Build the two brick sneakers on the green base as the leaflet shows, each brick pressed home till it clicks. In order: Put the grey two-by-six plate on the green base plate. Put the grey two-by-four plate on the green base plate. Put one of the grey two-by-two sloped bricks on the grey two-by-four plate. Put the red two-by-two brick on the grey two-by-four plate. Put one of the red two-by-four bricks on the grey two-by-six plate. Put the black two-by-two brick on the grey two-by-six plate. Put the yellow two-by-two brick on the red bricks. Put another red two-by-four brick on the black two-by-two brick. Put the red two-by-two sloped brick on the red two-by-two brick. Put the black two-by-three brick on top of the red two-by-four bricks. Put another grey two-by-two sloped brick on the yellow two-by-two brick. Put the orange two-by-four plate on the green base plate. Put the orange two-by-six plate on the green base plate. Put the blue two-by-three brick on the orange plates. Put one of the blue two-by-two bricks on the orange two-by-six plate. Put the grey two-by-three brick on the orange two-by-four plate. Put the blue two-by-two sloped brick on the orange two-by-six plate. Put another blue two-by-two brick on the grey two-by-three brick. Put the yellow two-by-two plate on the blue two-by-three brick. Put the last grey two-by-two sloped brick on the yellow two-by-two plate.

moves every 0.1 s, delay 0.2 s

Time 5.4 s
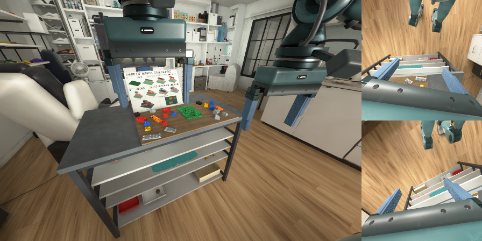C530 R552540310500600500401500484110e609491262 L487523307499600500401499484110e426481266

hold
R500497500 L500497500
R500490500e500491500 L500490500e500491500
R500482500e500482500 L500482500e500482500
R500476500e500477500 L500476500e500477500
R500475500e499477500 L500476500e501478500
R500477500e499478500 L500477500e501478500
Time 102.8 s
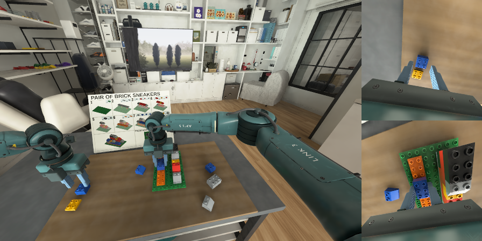C530 R477608339499600501599501514030e550544319 L408604313499600500600501510044e372530251

R501506499500500500514 L500512501
R501501499 L500521501
R501499500 L499520500
L500511500500500500460
L500505500500500500460
L500502500500500500460
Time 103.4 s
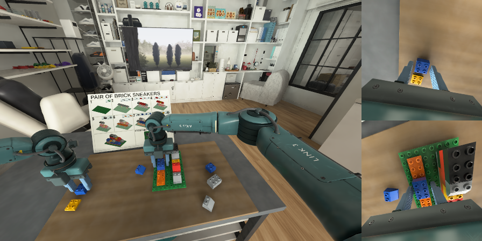C530 R478608338499600501599501514044e550543318 L408610313499600500600501509044e372532252

L500500500
R500499500
R500492500
R500482500
R500471500
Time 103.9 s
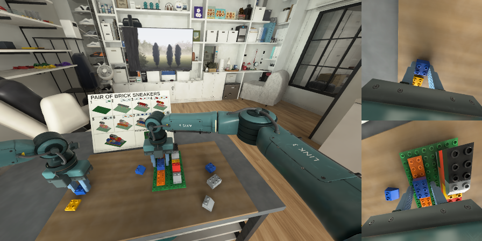C530 R477608338499600501599501514044e550543318 L408612313499600499600501509031e372532252

R500464499 L500499500
R503467498499502500500 L502493500
R508476497499504500500 L507485502
R516488495500509500500 L522475505
R523497493500514500500 L538470508
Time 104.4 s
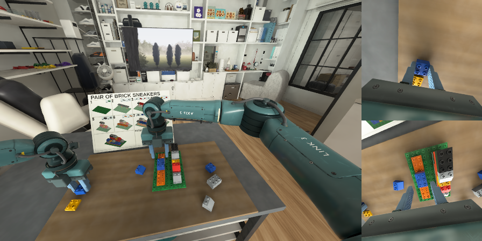C530 R478593338499600501599501513044e551536318 L409611313499600499600501509031e372532252

R532500490500519500500 L553472511e522480533
R539501488500522500500 L561481512500499500500e530480540
R545502485499526500500 L566490513
R549503484499528499500e547496489 L565497514500499499500
R550507484500529499500 L565500514500499499500
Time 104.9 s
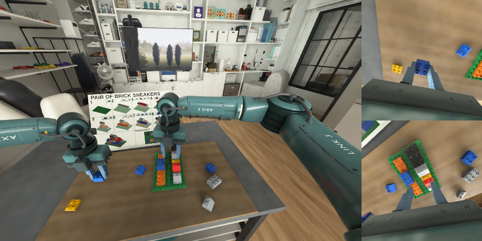C530 R492590334499600501599502484044e567534317 L430598318499600500599501510031e381524265

R550512483500529500500 L566500513
R548518484499528500500 L564500513500499500500
R543519486499525500500 L558502512
R535520488499521499500 L544509510500499499500
R528518491500516499500 L528518506
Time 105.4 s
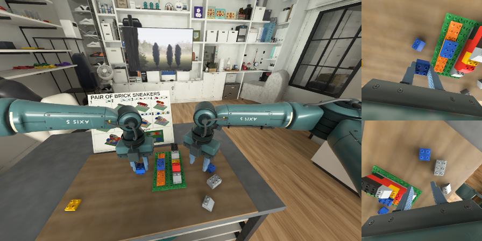C530 R518595325499600501578502437044e592535309 L465597325498600500599502512031e405522287

R518514494500510499500 L512522503e512508507
R511509497500506500500 L503521501
R505504499500503500500 L500512501
L500505500
hold
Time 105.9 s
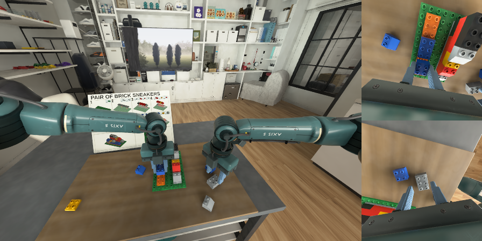C530 R531603321499600501558501419044e604539301 L479605328499600500599501513031e417526294

hold
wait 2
L498503503
L497506505
L497505503
L498501501
